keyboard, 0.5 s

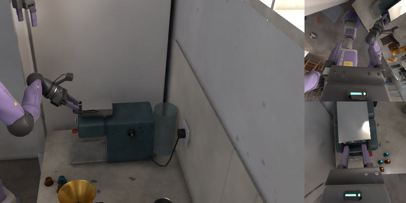R -265 759 1098, 76 64 13, 16 0 -99, 31. L -439 459 1199, 0 100 0, 81 0 -58, 68. Camera 1024, 3 55 83, 100 -5 0

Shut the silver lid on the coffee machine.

R> d1 r2
